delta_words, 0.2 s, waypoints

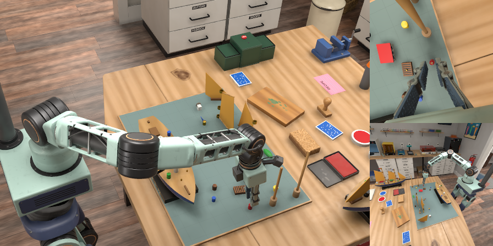R 243 1185 918, 16 99 6, 32 1 -95, 21. Base. Camera 1254, 2 69 73, 100 -3 0

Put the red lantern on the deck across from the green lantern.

R down 1 tipaway 0
